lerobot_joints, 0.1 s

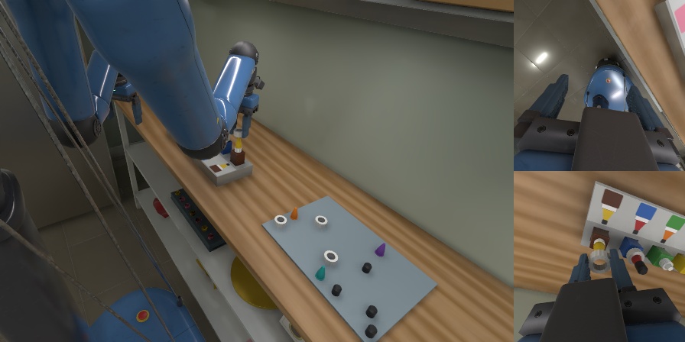R joints -40 29 83 0 -111 -167, 476 117 156, 0 0 -100, -46 89 0, 33. L joints 58 -12 127 0 -113 -17, 227 449 116, 3 4 -100, 66 -75 -1, 94. Torso joints 784. Base. Camera 14 -504 555, 55 61 -57, 79 -61 10
{"right_j1.pos": -40.0, "right_j2.pos": 28.9, "right_j3.pos": 82.5, "right_j4.pos": 0.1, "right_j5.pos": -111.3, "right_j6.pos": -167.3, "right_grip.pos": 35, "left_j1.pos": 58.0, "left_j2.pos": -11.6, "left_j3.pos": 127.2, "left_j4.pos": 0.2, "left_j5.pos": -113.1, "left_j6.pos": -16.9, "left_grip.pos": 100, "t1.pos": 783.9, "forward.pos": 0.0, "left.pos": 0.0, "turn_left.pos": 0.0}

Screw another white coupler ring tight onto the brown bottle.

{"right_j1.pos": -40.0, "right_j2.pos": 28.6, "right_j3.pos": 81.6, "right_j4.pos": 0.1, "right_j5.pos": -110.2, "right_j6.pos": -167.2, "right_grip.pos": 29, "left_j1.pos": 58.0, "left_j2.pos": -11.6, "left_j3.pos": 127.1, "left_j4.pos": 0.2, "left_j5.pos": -113.1, "left_j6.pos": -16.9, "left_grip.pos": 100, "t1.pos": 783.9, "forward.pos": 0.0, "left.pos": 0.1, "turn_left.pos": 0.0}
